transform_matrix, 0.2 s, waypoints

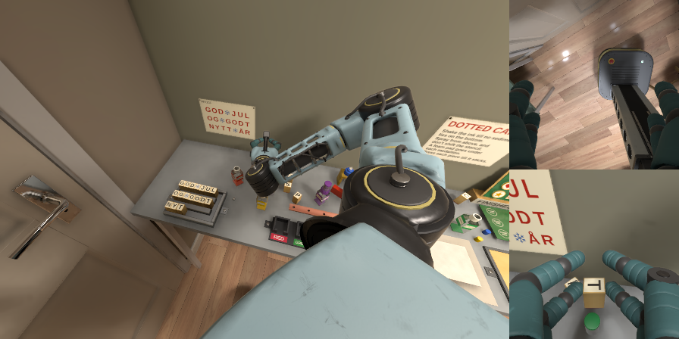R 429 -440 123, 59 -73 -35, -78 -63 -1, 16, tips 19 -16 131, 19 16 131, -19 18 132, -19 -19 132. L 282 259 297, 0 0 -100, 0 -100 0, 112, tips 19 66 131, 19 -66 131, -19 -66 131, -19 66 131. Base. Head -46 50. Camera 106 -55 593, 45 -46 -77, -71 -70 0
right matrix: 0.212 -0.780 0.588 0.429 -0.273 -0.625 -0.731 -0.440 0.938 -0.006 -0.346 0.123; gripper: 0.016; thumb: 0.019 -0.016 0.131; index: 0.019 0.016 0.131; middle: -0.019 0.018 0.132; ring: -0.019 -0.019 0.132
left matrix: 1.000 0.000 -0.002 0.282 0.000 -1.000 0.000 0.259 -0.002 0.000 -1.000 0.297; gripper: 0.112; thumb: 0.019 0.066 0.131; index: 0.019 -0.066 0.131; middle: -0.019 -0.066 0.131; ring: -0.019 0.066 0.131
base: 0.000 0.000 0.000
head: -0.794 0.873

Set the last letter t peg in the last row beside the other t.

right matrix: 0.200 -0.822 0.533 0.424 -0.282 -0.569 -0.772 -0.421 0.938 0.004 -0.345 0.125; thumb: 0.019 -0.017 0.130; middle: -0.019 0.014 0.132; ring: -0.019 -0.014 0.131
left matrix: 1.000 0.001 -0.003 0.282 0.001 -1.000 -0.002 0.258 -0.003 0.002 -1.000 0.297
